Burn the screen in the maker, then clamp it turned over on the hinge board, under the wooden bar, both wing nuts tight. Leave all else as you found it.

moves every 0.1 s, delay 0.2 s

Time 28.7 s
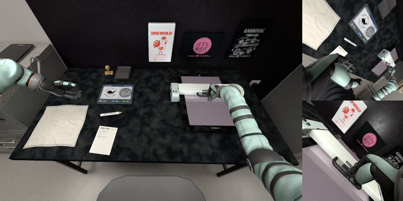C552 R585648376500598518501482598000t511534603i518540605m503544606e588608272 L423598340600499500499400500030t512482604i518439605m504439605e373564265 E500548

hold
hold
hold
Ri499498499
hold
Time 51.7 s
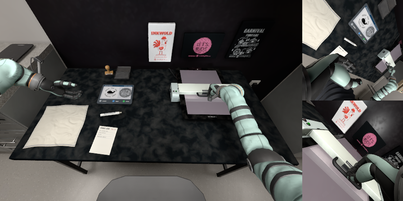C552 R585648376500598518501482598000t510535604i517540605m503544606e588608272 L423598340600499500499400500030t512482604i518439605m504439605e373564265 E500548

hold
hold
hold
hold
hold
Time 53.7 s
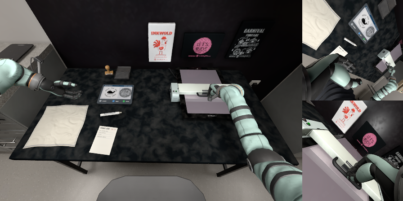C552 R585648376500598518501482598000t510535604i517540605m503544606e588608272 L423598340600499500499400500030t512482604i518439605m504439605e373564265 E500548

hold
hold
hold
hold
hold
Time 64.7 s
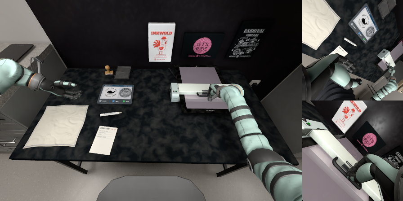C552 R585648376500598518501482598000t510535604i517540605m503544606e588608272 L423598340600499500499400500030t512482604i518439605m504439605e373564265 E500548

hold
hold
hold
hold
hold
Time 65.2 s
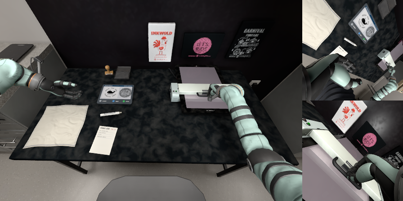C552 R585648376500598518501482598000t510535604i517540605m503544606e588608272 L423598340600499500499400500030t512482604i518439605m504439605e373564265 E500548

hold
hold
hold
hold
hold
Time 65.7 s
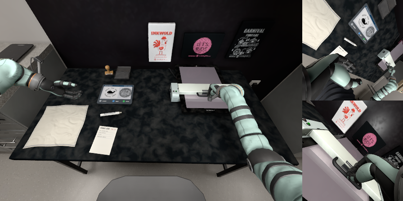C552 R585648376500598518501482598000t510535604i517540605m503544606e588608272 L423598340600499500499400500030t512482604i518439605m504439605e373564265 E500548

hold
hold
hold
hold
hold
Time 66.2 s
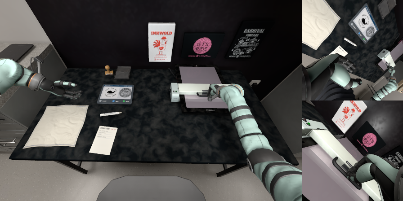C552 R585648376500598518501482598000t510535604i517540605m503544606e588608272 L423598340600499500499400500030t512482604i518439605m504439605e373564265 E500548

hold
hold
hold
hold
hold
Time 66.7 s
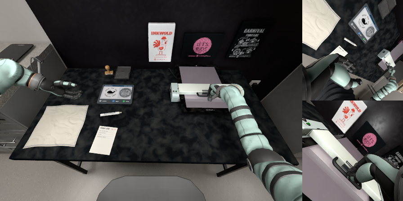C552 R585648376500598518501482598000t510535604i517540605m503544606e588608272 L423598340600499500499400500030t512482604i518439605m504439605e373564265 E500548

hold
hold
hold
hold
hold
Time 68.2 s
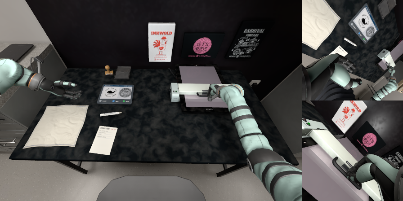C552 R585648376500598518501482598000t510535604i517540605m503544606e588608272 L423598340600499500499400500030t512482604i518439605m504439605e373564265 E500548

hold
hold
hold
hold
hold
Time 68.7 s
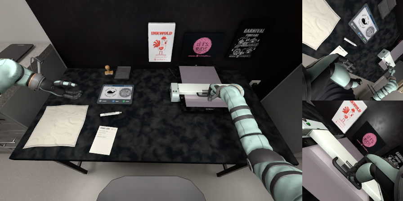C552 R585648376500598518501482598000t510535604i517540605m503544606e588608272 L423598340600499500499400500030t512482604i518439605m504439605e373564265 E500548

hold
hold
hold
hold
hold
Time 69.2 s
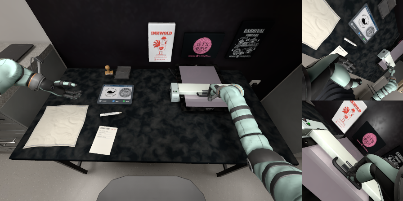C552 R585648376500598518501482598000t510535604i517540605m503544606e588608272 L423598340600499500499400500030t512482604i518439605m504439605e373564265 E500548

hold
hold
hold
hold
hold
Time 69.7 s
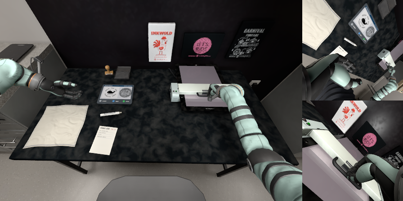C552 R585648376500598518501482598000t510535604i517540605m503544606e588608272 L423598340600499500499400500030t512482604i518439605m504439605e373564265 E500548

hold
hold
hold
hold
hold
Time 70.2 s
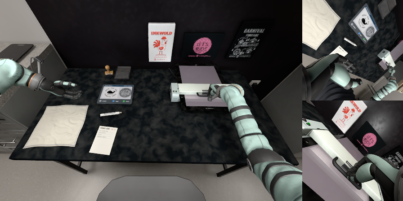C552 R585648376500598518501482598000t510535604i517540605m503544606e588608272 L423598340600499500499400500030t512482604i518439605m504439605e373564265 E500548

hold
hold
hold
hold
hold
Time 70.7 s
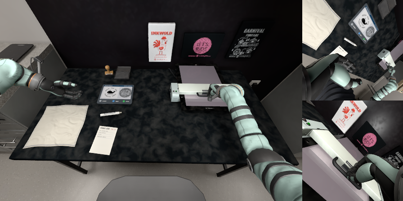C552 R585648376500598518501482598000t510535604i517540605m503544606e588608272 L423598340600499500499400500030t512482604i518439605m504439605e373564265 E500548

hold
hold
hold
hold
hold
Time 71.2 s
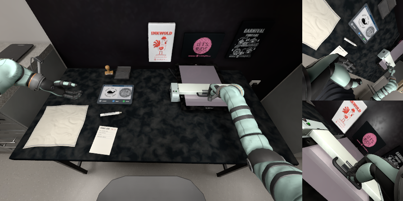C552 R585648376500598518501482598000t510535604i517540605m503544606e588608272 L423598340600499500499400500030t512482604i518439605m504439605e373564265 E500548

hold
hold
hold
hold
hold
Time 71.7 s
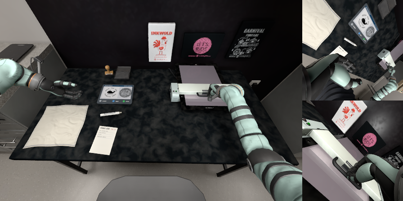C552 R585648376500598518501482598000t510535604i517540605m503544606e588608272 L423598340600499500499400500030t512482604i518439605m504439605e373564265 E500548

hold
hold
hold
hold
hold
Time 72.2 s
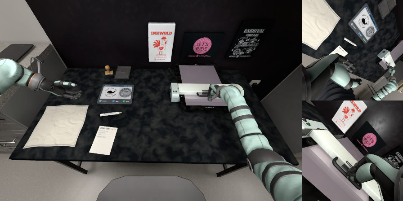C552 R585648376500598518501482598000t510535604i517540605m503544606e588608272 L423598340600499500499400500030t512482604i518439605m504439605e373564265 E500548

hold
hold
hold
hold
hold
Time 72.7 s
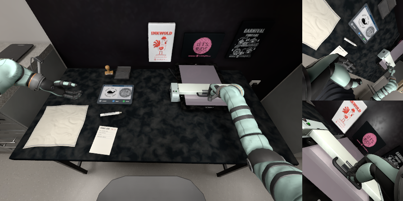C552 R585648376500598518501482598000t510535604i517540605m503544606e588608272 L423598340600499500499400500030t512482604i518439605m504439605e373564265 E500548

hold
hold
hold
hold
hold
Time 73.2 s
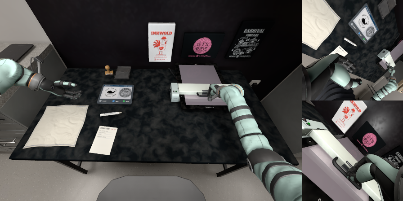C552 R585648376500598518501482598000t510535604i517540605m503544606e588608272 L423598340600499500499400500030t512482604i518439605m504439605e373564265 E500548

hold
hold
hold
hold
hold
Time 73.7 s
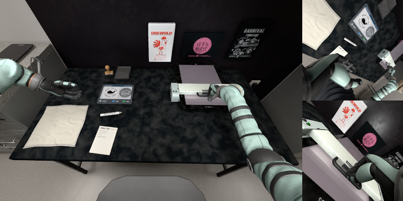C552 R585648376500598518501482598000t510535604i517540605m503544606e588608272 L423598340600499500499400500030t512482604i518439605m504439605e373564265 E500548

hold
hold
hold
hold
hold
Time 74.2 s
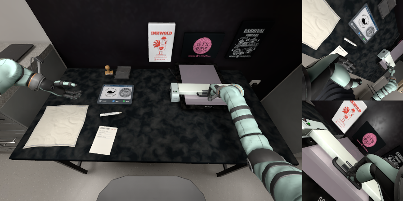C552 R585648376500598518501482598000t510535604i517540605m503544606e588608272 L423598340600499500499400500030t512482604i518439605m504439605e373564265 E500548

hold
hold
hold
hold
hold
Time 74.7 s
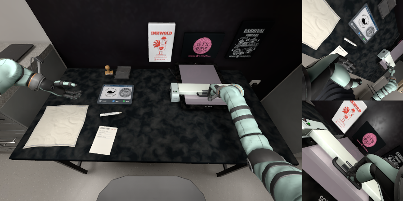C552 R585648376500598518501482598000t510535604i517540605m503544606e588608272 L423598340600499500499400500030t512482604i518439605m504439605e373564265 E500548

hold
hold
hold
hold
hold
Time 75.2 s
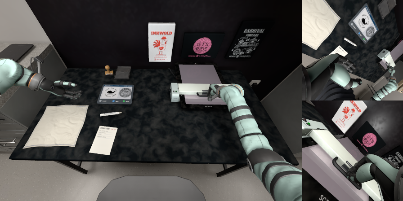C552 R585648376500598518501482598000t510535604i517540605m503544606e588608272 L423598340600499500499400500030t512482604i518439605m504439605e373564265 E500548

hold
hold
hold
hold
hold
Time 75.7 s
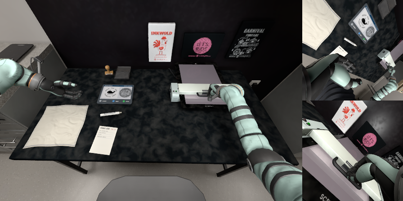C552 R585648376500598518501482598000t510535604i517540605m503544606e588608272 L423598340600499500499400500030t512482604i518439605m504439605e373564265 E500548

hold
hold
hold
hold
hold
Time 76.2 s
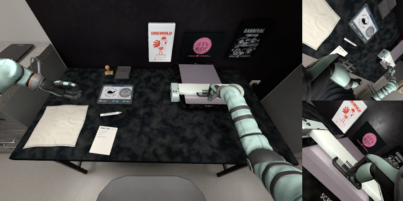C552 R585648376500598518501482598000t510535604i517540605m503544606e588608272 L423598340600499500499400500030t512482604i518439605m504439605e373564265 E500548

hold
hold
hold
hold
hold
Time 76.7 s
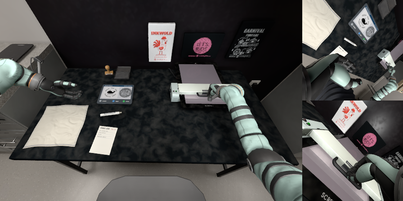C552 R585648376500598518501482598000t510535604i517540605m503544606e588608272 L423598340600499500499400500030t512482604i518439605m504439605e373564265 E500548

hold
hold
hold
hold
hold
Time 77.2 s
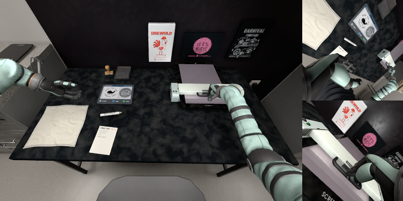C552 R585648376500598518501482598000t510535604i517540605m503544606e588608272 L423598340600499500499400500030t512482604i518439605m504439605e373564265 E500548

hold
hold
hold
hold
hold
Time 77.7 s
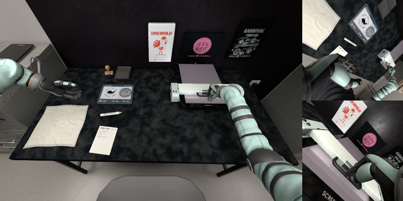C552 R585648376500598518501482598000t510535604i517540605m503544606e588608272 L423598340600499500499400500030t512482604i518439605m504439605e373564265 E500548

hold
hold
hold
hold
hold
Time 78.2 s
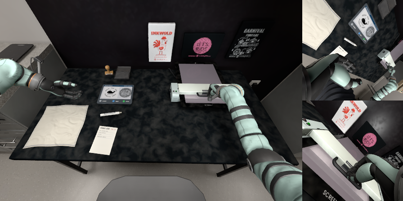C552 R585648376500598518501482598000t510535604i517540605m503544606e588608272 L423598340600499500499400500030t512482604i518439605m504439605e373564265 E500548

hold
hold
hold
hold
hold
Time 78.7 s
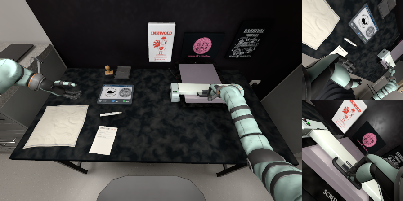C552 R585648376500598518501482598000t510535604i517540605m503544606e588608272 L423598340600499500499400500030t512482604i518439605m504439605e373564265 E500548

hold
hold
hold
hold
hold
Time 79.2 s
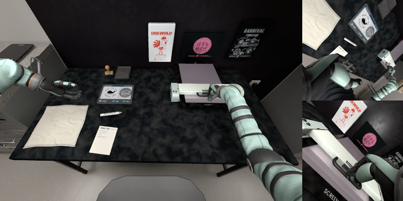C552 R585648376500598518501482598000t510535604i517540605m503544606e588608272 L423598340600499500499400500030t512482604i518439605m504439605e373564265 E500548

hold
hold
hold
hold
hold
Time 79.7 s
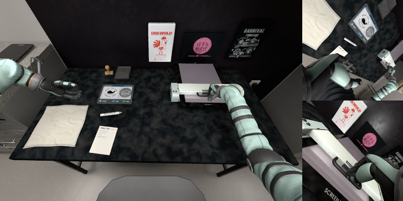C552 R585648376500598518501482598000t510535604i517540605m503544606e588608272 L423598340600499500499400500030t512482604i518439605m504439605e373564265 E500548

hold
hold
hold
hold
hold
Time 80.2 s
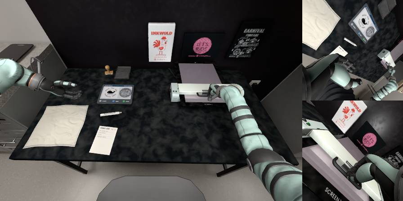C552 R585648376500598518501482598000t510535604i517540605m503544606e588608272 L423598340600499500499400500030t512482604i518439605m504439605e373564265 E500548

hold
hold
hold
hold
hold
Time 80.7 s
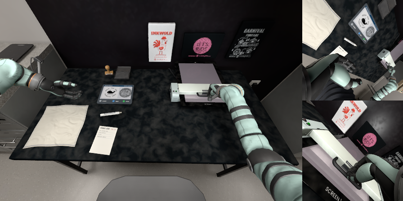C552 R585648376500598518501482598000t510535604i517540605m503544606e588608272 L423598340600499500499400500030t512482604i518439605m504439605e373564265 E500548

hold
hold
hold
hold
hold
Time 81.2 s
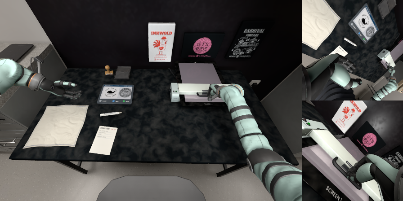C552 R585648376500598518501482598000t510535604i517540605m503544606e588608272 L423598340600499500499400500030t512482604i518439605m504439605e373564265 E500548

hold
hold
hold
hold
hold
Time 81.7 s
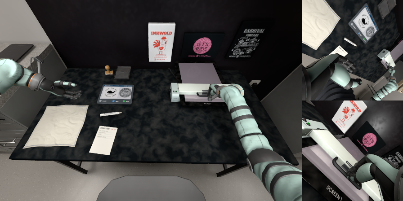C552 R585648376500598518501482598000t510535604i517540605m503544606e588608272 L423598340600499500499400500030t512482604i518439605m504439605e373564265 E500548

hold
hold
hold
hold
hold
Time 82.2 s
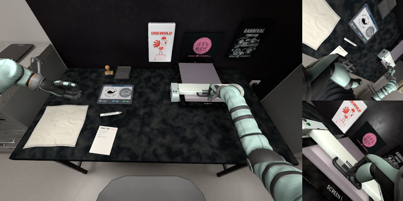C552 R585648376500598518501482598000t510535604i517540605m503544606e588608272 L423598340600499500499400500030t512482604i518439605m504439605e373564265 E500548

hold
hold
hold
hold
hold
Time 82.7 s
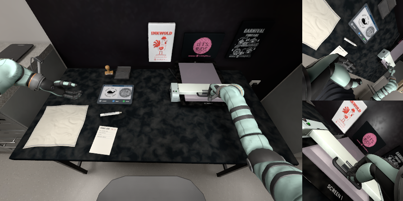C552 R585648376500598518501482598000t510535604i517540605m503544606e588608272 L423598340600499500499400500030t512482604i518439605m504439605e373564265 E500548

hold
hold
hold
hold
hold
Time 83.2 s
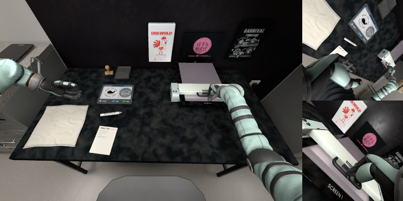C552 R585648376500598518501482598000t510535604i517540605m503544606e588608272 L423598340600499500499400500030t512482604i518439605m504439605e373564265 E500548

hold
hold
hold
hold
hold
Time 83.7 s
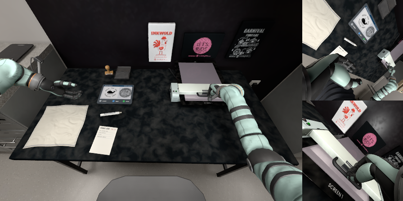C552 R585648376500598518501482598000t510535604i517540605m503544606e588608272 L423598340600499500499400500030t512482604i518439605m504439605e373564265 E500548

hold
hold
hold
hold
hold
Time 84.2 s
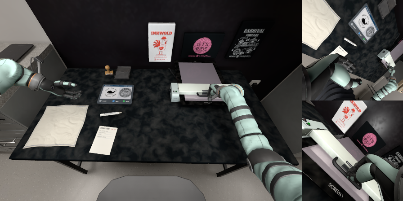C552 R585648376500598518501482598000t510535604i517540605m503544606e588608272 L423598340600499500499400500030t512482604i518439605m504439605e373564265 E500548

hold
hold
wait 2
R500491496499506500500
R500480495500513501500
R502483494502516504500
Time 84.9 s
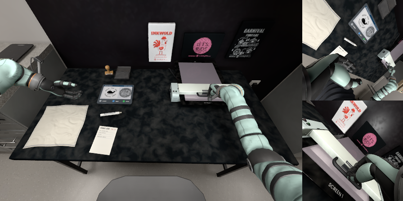C552 R585648376500598518501482598000t510535604i517540605m503544606e588608272 L423598340600499500499400500030t512482604i518439605m504439605e373564265 E500548

R501490494504516506500t503506498
R501494494505516507500t503504498i500499499m500499499
R501496494505517507500t502501500i500503500m500502500
R501497494505517507500t502496500i500508501m500506500
R501497493505517507500t502498500i500506500m500504500
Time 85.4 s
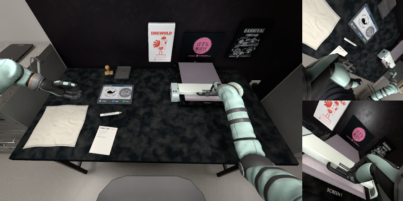C552 R585642374497597523530479593000t511535604i518540605m503542605e581613269 L423598340600499500499400500030t512482604i518439605m504439605e373564265 E500548

R501498493505517507500t502497500i500510501m500505500e490506493
R501498493506516507500t501499500i500504499m500502500e499503493
R501497493506516507500t500497500i500504500m500503500e501502494
R500498492505516508500i500502500e501502495
R500498493505516508500e500502497
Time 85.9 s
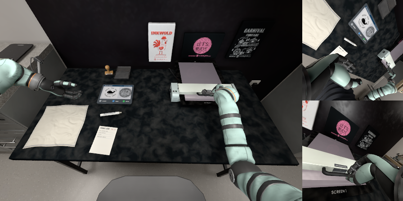C552 R585641371493594534561477576004t513531604i517548605m503548605e574617264 L423598340600499500499400500030t512482604i518439605m504439605e373564265 E500548

R500497494505517507500t500498500i500502500m500502500e495502498
R500497493505517507500e494502498
R500498493505516508500t500498500i500502500m500502500e497501499
R501498493505516508500e500500500
R501498493505517507500t500498500i500502500m500501500e500500501
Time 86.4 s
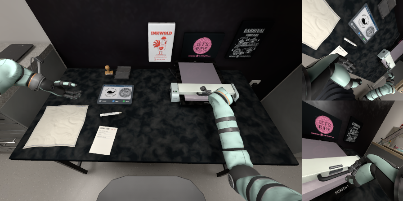C552 R585640368492589545584481551009t512528604i517550605m503551605e573619262 L423598340600499500499400500030t512482604i518439605m504439605e373564265 E500548

R501498493505517507500e499499502
R500498494505516508500m500501500e499499503
R500499494505516508500i500501500e499498504
R501500494505516507500t500499500i500501500m500502500e498498504
R500501495505515509500m500501500e493499503
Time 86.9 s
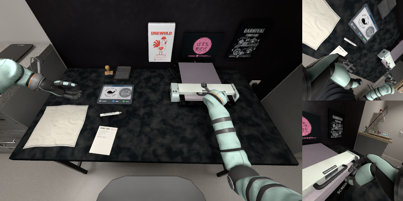C552 R585639365496583556598492520013t512526604i517552605m503552605e573619262 L423598340600499500499400500030t512482604i518439605m504439605e373564265 E500548

R501502495505514511500
R501502495506512513500
R501503495506511514500
R501505496506510514500
R501506497506510515500
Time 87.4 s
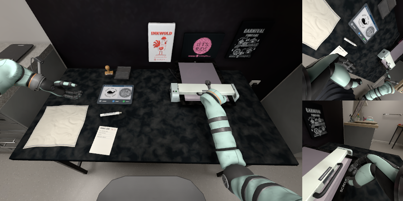C552 R585640363497576565599510493015t512525604i518553605m503554605e568619262 L423599340600499500499400500030t512482604i518439605m504439605e373564265 E500548

R502507497506510515500
R502507496506509515500
R501507496506509515500e496501498
R501507497506510514500e496501499
R501507497505510514500e494501499
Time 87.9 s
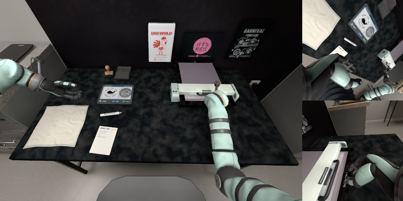C552 R585644361490566574589540477015t512525604i518553605m503554605e562620261 L423599340600499500499400500030t512482604i518439605m504439605e373564265 E500548

R501507497506510515500
R501507497506510515500
R501507496506510515500
R501507497506510515500e498501497
R501506497506510514500e501501497
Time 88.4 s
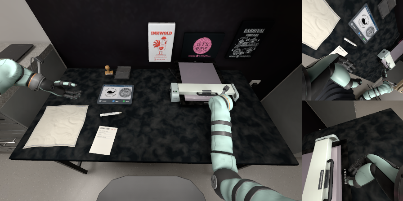C552 R585648360488554583568565468015t512525604i518553605m503554605e559621260 L423598340600499500499400500030t512482604i518439605m504439605e373564265 E500548

R501507497506509514500e502501496
R500507497506509515500e502502496
R500507496506510515500e502502496
R500507497506510515500e500502496
R500507497506509515500e494500498
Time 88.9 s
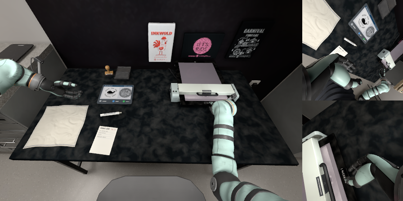C552 R585652359491541591540585466015t512525604i518553605m503554605e559622257 L423599340600499500499400500030t512482604i518439605m504439605e373564265 E500548

R500507497505509515500e489500500
R500507497505510514500e488499500
R500507497505509513500e489499500
R501503498504505508500
R501500499502502503500
